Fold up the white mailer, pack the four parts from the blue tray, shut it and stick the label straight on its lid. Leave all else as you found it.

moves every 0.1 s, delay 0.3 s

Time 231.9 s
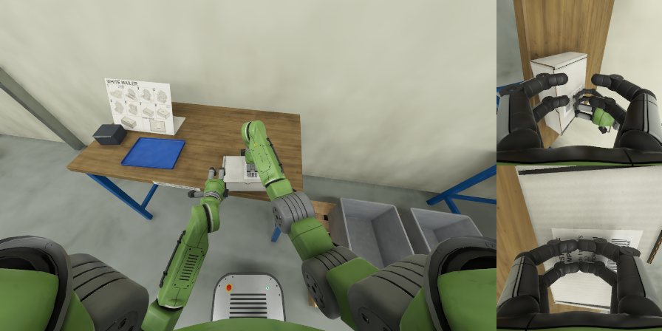C552 R503664375500599514499514401000t518492630i518505630m482507629r482493630e528612294 L466643345501550587500413550031t519523631i518477631m482477631r482523631e440633221 E500552

R500500475 Le500501501
R500495476 L501500499
R504480484
R510466492
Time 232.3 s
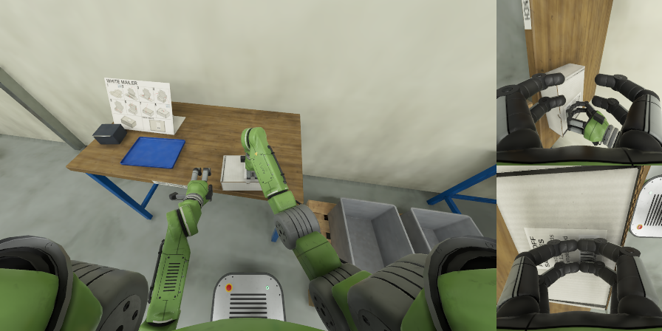C552 R503663365500599515499515401000t518492630i518505630m482507629r482493630e530615286 L455639342501550587500413550039t519528631i518473631m482472631r482527631e443632215 E500552

R524468494t500499500i500502500m500501500r500499500
R537478492t500497501i500506501m500505501r500495501
R545485491t500491501i500513501m500512501r500488501
R547487491t500496501i500507501m500506501r500494501
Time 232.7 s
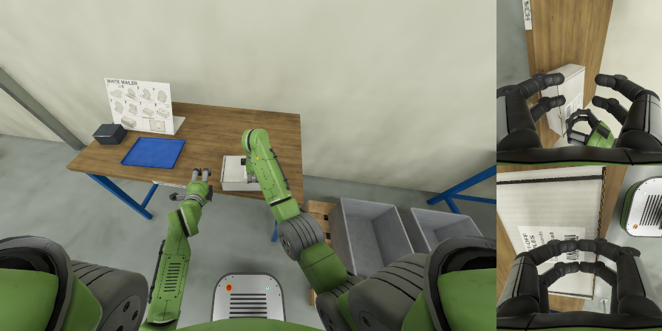C552 R504656359500599515499515401000t518492630i518505630m482507629r482493630e532614281 L455640342500550587500413550039t519528631i518473631m482472631r482527631e443633215 E500552

R547489490t500493500i500509500m500508500r500492500
R546489490t500498500i500503500m500503500r500497500
R546489490t500493500i500508500m500507500r500492500
R546489490t500498500i500502500m500502500r500498500e514497491
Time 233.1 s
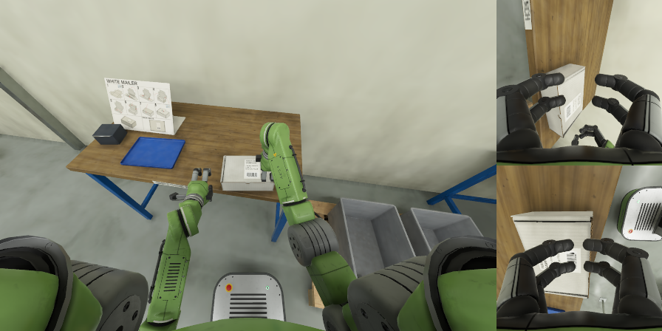C552 R520648355500599515499515401013t518485631i518514631m482515630r482485631e538612276 L455640342501550587500413550039t519528631i518473631m482472631r482527631e443633215 E500552

R546489490t500494500i500507500m500506500r500494500e513500494
R542490491t500492500i500508500m500508500r500492500e511500496
R527494494t500493500m500507500r500493500e507499498
Re503499500
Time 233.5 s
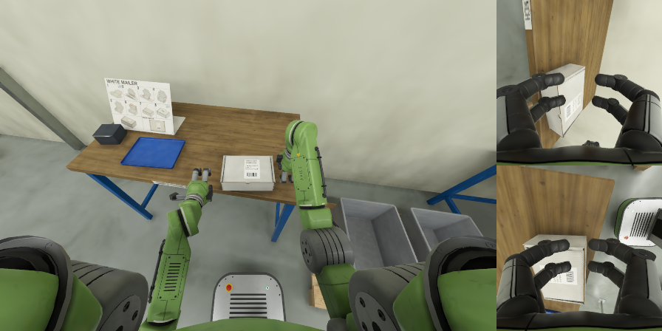C552 R538644352500599514499514401024t518480631i518520631m482520631r482479631e544611271 L455640342500550587500413550039t519528631i518473631m482472631r482527631e443633215 E500552

hold
hold
hold
R500499499
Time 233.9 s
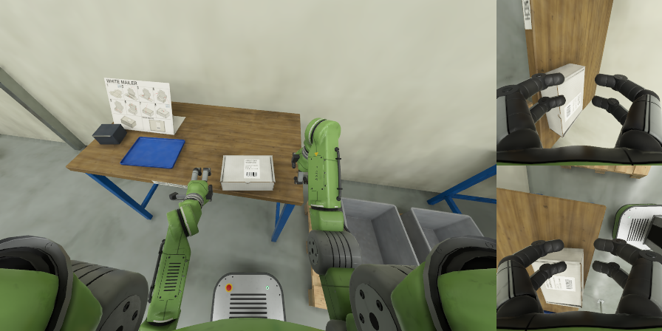C552 R550641349500599514499514401039t518472631i518528631m482527631r482472631e547610270 L455639342500550587500413550039t519528631i518473631m482472631r482527631e443633215 E500552

hold
hold
hold
hold
